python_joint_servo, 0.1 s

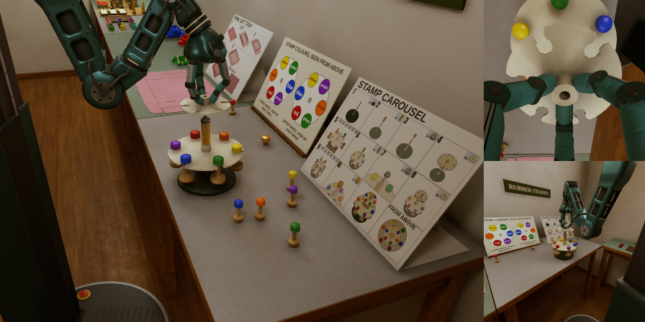R joints -12 9 138 -16 -109 -169, 402 36 1100, -1 -2 -100, -99 17 1, 20, tips 0 -18 152, 16 9 152, -16 9 152. Torso joints 827. Base. Camera 452 -903 1451, 4 87 -49, 100 -3 2
arm.servo_j([-0.205, 0.158, 2.413, -0.271, -1.908, -2.951])
arm.gripper.move(0.020)
arm.move_thumb(0.000, -0.018, 0.152)
arm.move_index(0.016, 0.009, 0.152)
arm.move_middle(-0.016, 0.009, 0.152)
torso.move(0.827)
base.move(0.000, 0.000, 0.000)

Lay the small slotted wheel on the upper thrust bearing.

arm.servo_j([-0.203, 0.138, 2.403, -0.267, -1.877, -2.942])
arm.gripper.move(0.005)
arm.move_thumb(-0.001, -0.009, 0.148)
arm.move_index(0.003, 0.002, 0.145)
arm.move_middle(-0.005, 0.000, 0.145)
